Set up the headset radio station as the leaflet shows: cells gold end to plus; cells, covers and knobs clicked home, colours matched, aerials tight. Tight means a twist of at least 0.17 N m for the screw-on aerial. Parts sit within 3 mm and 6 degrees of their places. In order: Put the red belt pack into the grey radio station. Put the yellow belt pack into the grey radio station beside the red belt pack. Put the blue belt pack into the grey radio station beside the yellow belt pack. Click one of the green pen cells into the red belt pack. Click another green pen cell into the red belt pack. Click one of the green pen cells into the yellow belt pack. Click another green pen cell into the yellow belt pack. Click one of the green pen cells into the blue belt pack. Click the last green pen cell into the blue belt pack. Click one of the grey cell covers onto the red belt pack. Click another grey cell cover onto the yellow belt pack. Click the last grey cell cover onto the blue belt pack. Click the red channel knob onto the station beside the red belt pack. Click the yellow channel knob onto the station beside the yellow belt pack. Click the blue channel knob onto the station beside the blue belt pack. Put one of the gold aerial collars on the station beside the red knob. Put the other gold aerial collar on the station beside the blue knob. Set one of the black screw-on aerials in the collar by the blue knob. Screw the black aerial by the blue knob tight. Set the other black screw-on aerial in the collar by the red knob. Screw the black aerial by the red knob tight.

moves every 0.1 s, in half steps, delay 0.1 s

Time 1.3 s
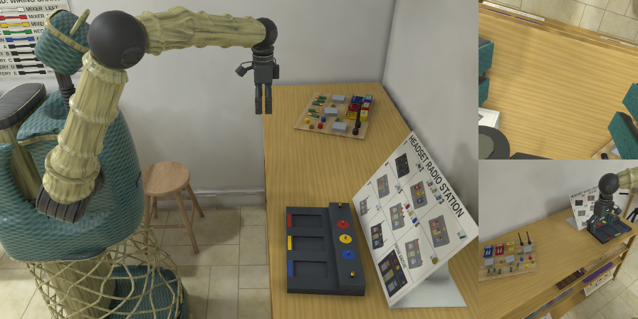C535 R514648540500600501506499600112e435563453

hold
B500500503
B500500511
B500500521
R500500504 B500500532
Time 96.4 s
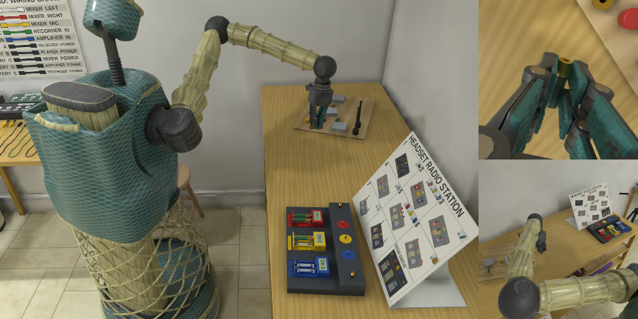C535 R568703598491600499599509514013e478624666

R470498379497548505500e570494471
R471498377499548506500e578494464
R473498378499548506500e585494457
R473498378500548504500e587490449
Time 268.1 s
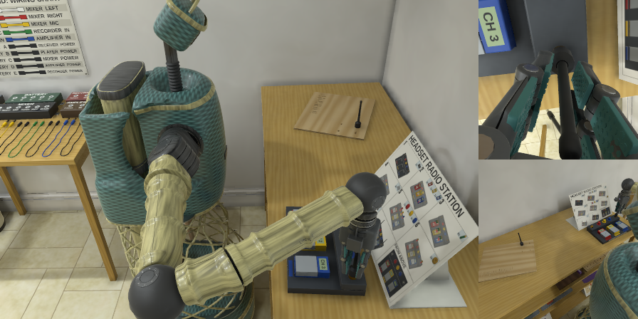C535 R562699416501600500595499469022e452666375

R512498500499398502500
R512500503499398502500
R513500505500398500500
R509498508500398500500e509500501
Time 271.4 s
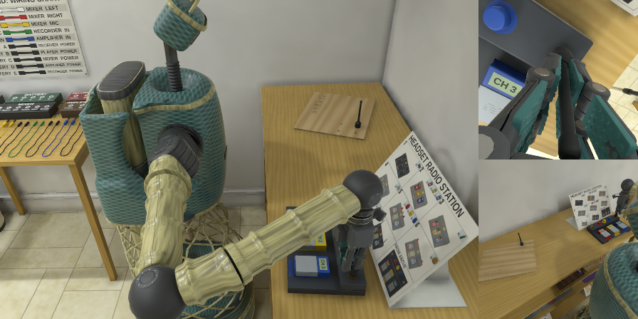C535 R560699419499600500506500400008e452666375

R502498513498596499500
R505498512498598499500
R507498511501600498500e509500501
R508498509501600498500e509502501
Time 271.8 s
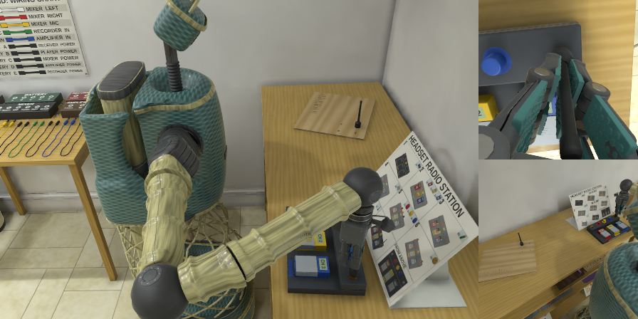C535 R561699421499600500438499421008e453666376

R511498509501602498500e509500501
R512498507500602500500
R513498505500602500500
R512498503499602497500
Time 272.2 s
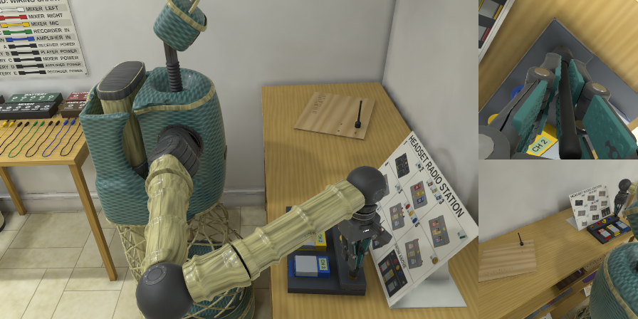C535 R563699422498600500401499486008e456665376

R512498500499602497500
R514498496500604500500
R512498495500604500500
R511498493498606499500e504500500
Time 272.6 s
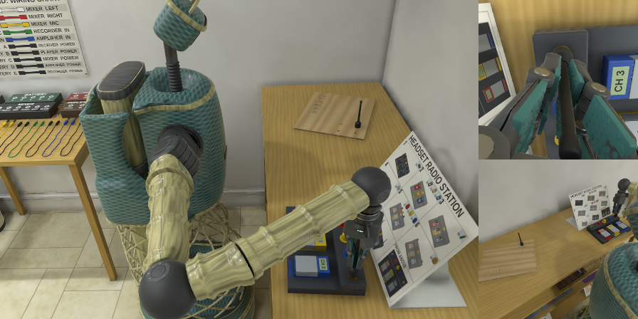C535 R566699422499600501420498560009e457663376

R508498491498606499500e503508499
R506498490498606499500e498504499
R504498489498606499500
R502498489498606499500
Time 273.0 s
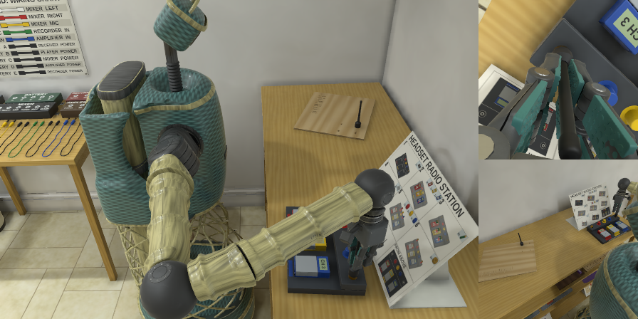C535 R567699419500600501487499599009e457664376

R500498488500604500500
R497498489500602500500
R494498490498602499500
R492498493498602499500
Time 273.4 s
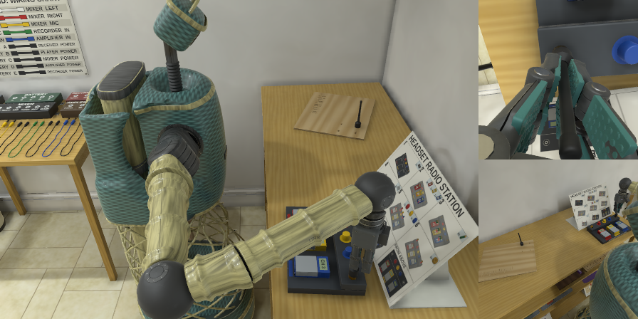C535 R566699417501600501560499580009e455664376

R491498492500602500500
R489498496500602500500
R489498498500602500500e492512498
R488498500500600500500
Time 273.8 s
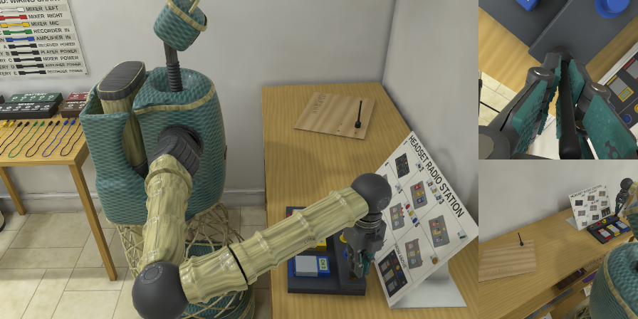C535 R564699416501600500599499516009e453665375

R489498503500602500500
R490498506500600500500
R490498506500598500500
R492498507500588500500
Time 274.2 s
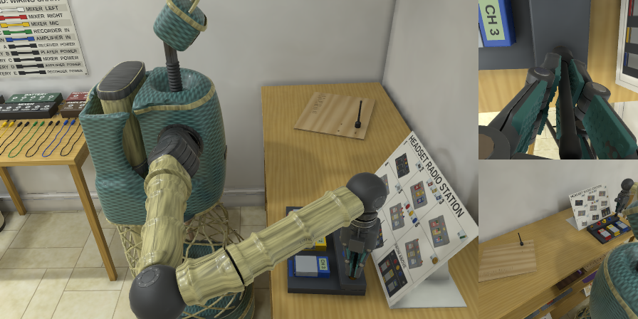C535 R562699416500600499583499444009e452666375

R496498507500554500500
R498498503501518498500
hold
R501498503500500500500
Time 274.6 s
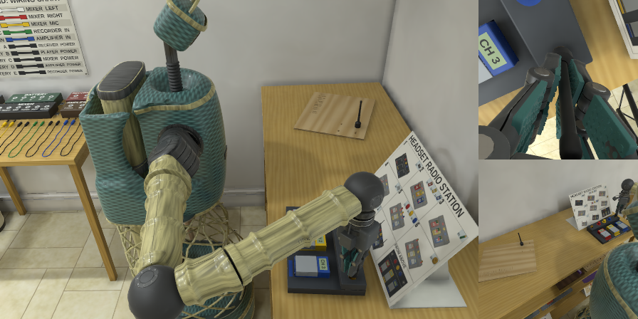C535 R561699417501600499567499426009e451666375

R502498501500490500529
R505500496506456497500
R507500492513422494500
R508502491515410495500
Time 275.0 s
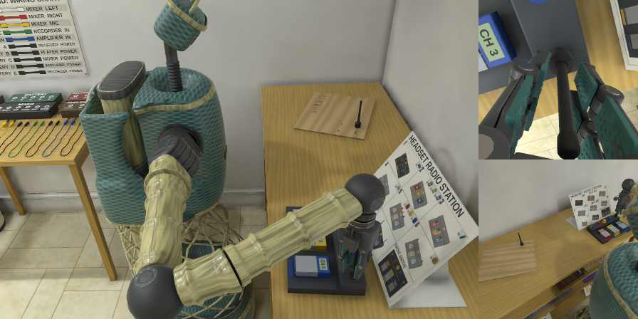C535 R562699416502600504586500450038e450667375

R509502492515406495500
R514502496515404497500
R514502499516404500500
R517502503514402504500e544488504
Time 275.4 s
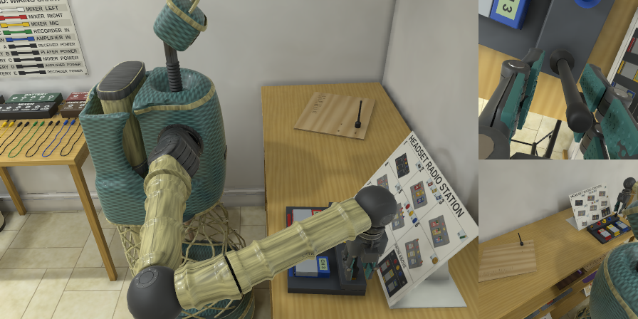C535 R564700414496599517598500519038e453666375

R518504506508398502500e550490506
R516508512502394501500
R512508516500390500500
R510510519499388502500
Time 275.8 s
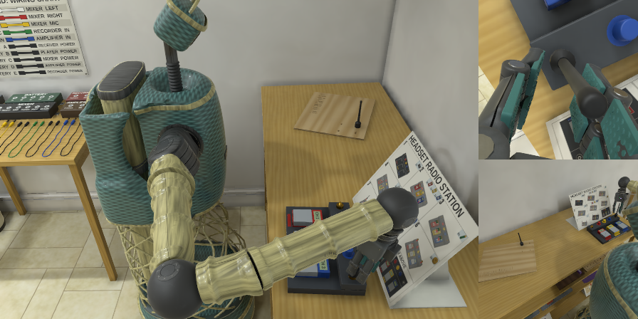C535 R568701416483598512556499583038e463663377

R507510520497388501500
R501508522498386499500
R497508521500388500500e512498503
R493508519500388500500e504504500
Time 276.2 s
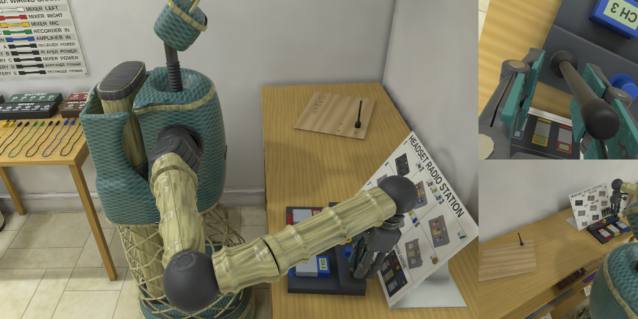C535 R568703420480598495475500597038e469660379

R492510518500386500500e498510499
R488508516500386500500
R483508513500388500500
R482504511500396500479
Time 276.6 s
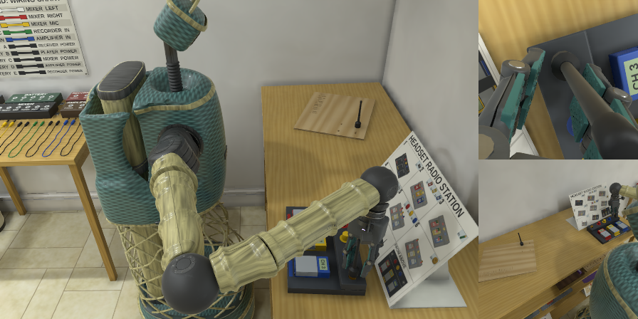C535 R566706424491598482411500545038e466662378

R487504506500428500500
R496500502
R500500500500496500500
hold
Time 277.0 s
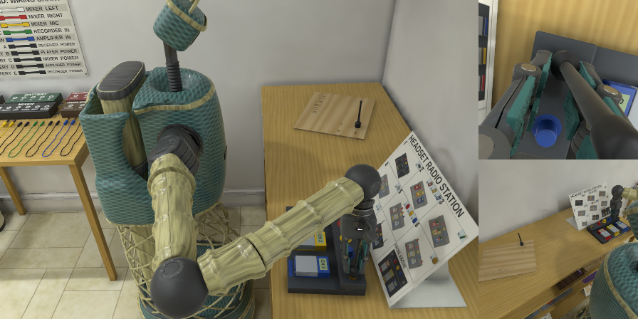C535 R564706424497598480401500514024e462663377

hold
R508500498500546500490
R515500495500590500500
R518500492500606500500e537496508
R516500488498608499500
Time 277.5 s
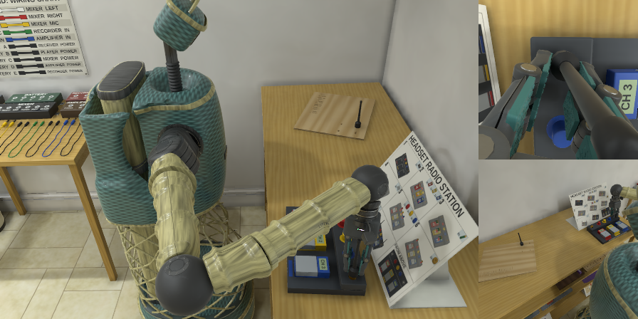C535 R566706423488598483416499554024e468662378

R512500486498608499500
R509500484498606499500
R506500482498606499500
R501500482498608499500
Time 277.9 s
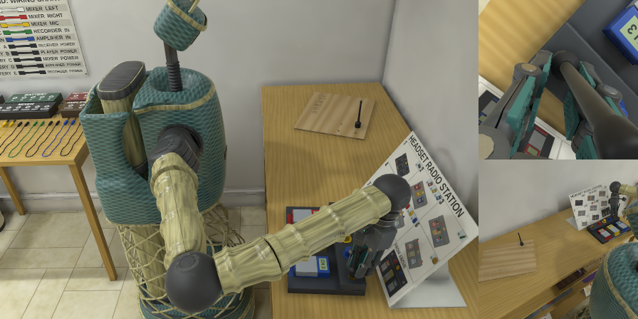C535 R568706420479598496481499598024e469661378

R497500482498606499500e472516493
R493500484498602499500
R493500489498586499500
R493500492498570499500
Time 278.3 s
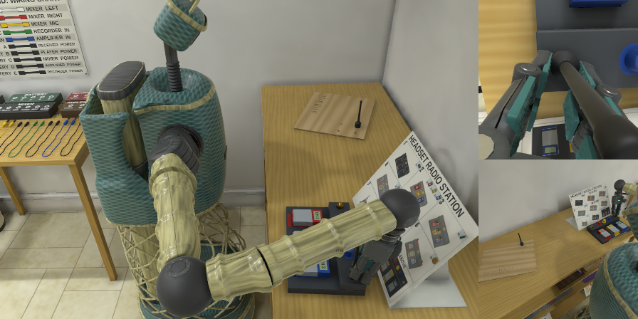C535 R568706416482598512555500584024e463664377

R492500493500560500500
R493500496500556500500
R495500497500542500500
R501498503500498500500
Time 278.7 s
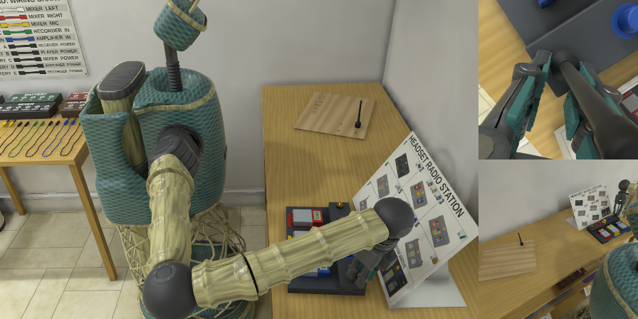C535 R566706415489598518585499553025e457666376

R502498504
hold
hold
hold
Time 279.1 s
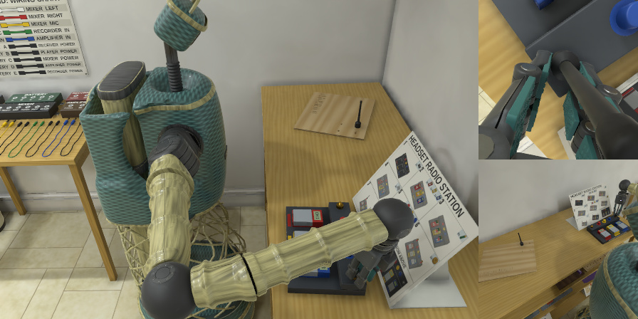C535 R566706415488598518582500557024e458665376

R497498501500518500500
R494498499500534500500
R496498500500526500500
R498498499500510500500
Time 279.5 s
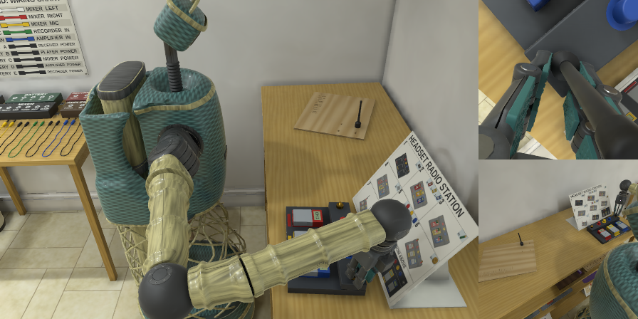C535 R566706414491598519590499544024e455666376

hold
hold
R499498502500502500516
hold
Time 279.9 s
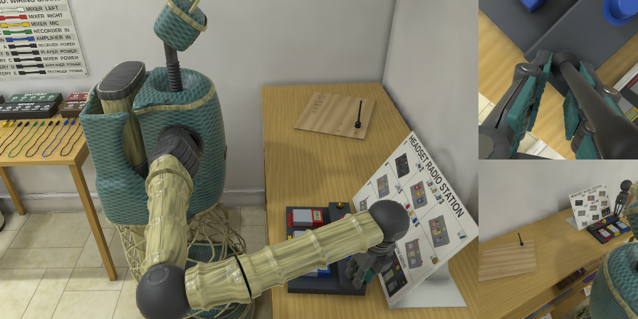C535 R566706414491598519591500543024e455666376

hold
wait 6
R499500502
hold
hold
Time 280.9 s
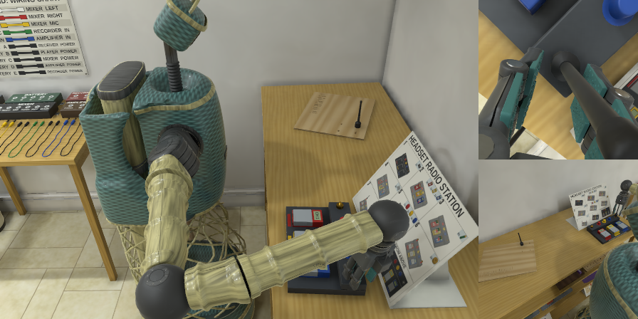C535 R566706414491598520591500542040e455666376

hold
R499484502
R499466502
R501446503
R501432503
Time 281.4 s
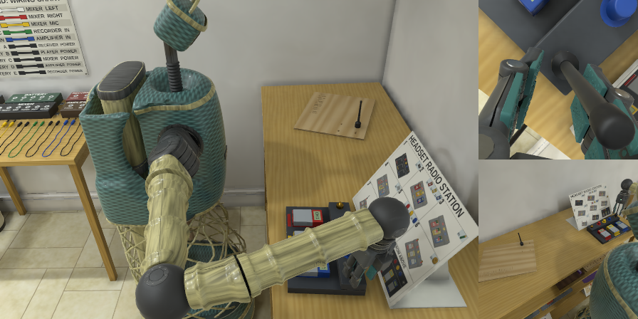C535 R565702414491598520591500542040e456665376

R499414502
R500398504
R504388514e528468507
R509390533500498500500e542466511
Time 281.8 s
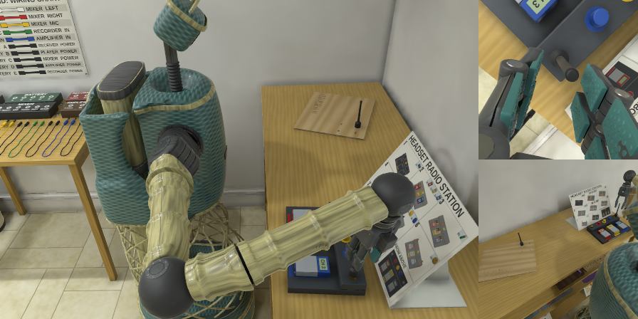C535 R566682415492598520591499542040e459659377

R518416568497494501500
R525446600497492501491
R532476617497488501500
R534494621498484499500
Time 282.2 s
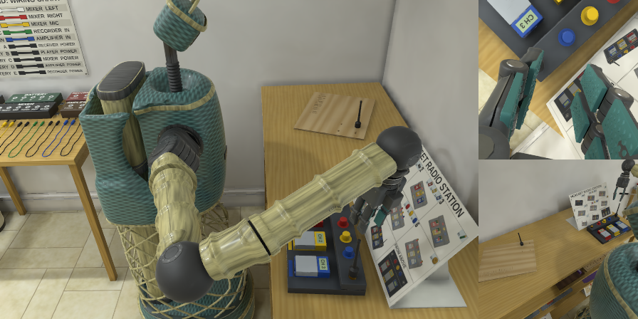C535 R570666431491598518589500546032e472650381

R533504623498480499500e572466528
R533508623497480498500e575472530
R533510623498480496500
R533508623499480497500
